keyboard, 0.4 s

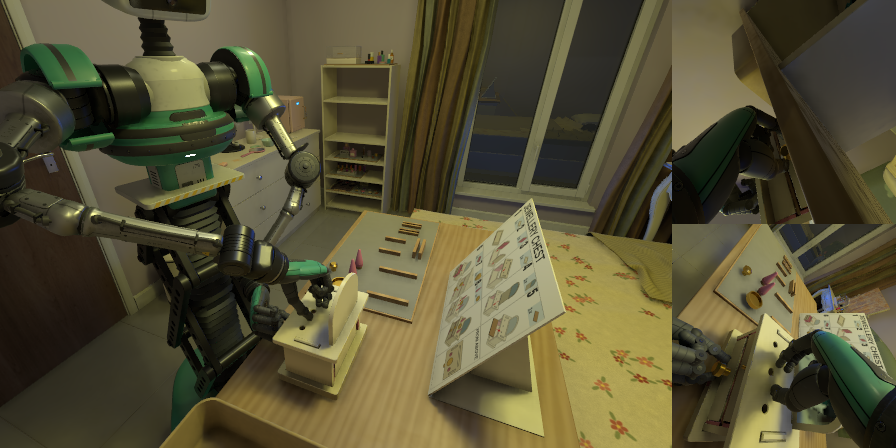R -46 449 498, 31 94 -13, 58 -8 81, 24, tips 15 27 124, 23 66 125, 6 67 125, -10 40 66, -21 39 60. L -99 540 528, 92 4 -39, 39 0 92, 2, tips 4 -35 125, 27 -61 126, 6 -44 69, -10 -42 62, -21 -40 56. Base. Camera 575, 0 46 89, 100 1 0

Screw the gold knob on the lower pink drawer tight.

R> z3 L> z4 thumb -7 14 2 index 6 -13 3
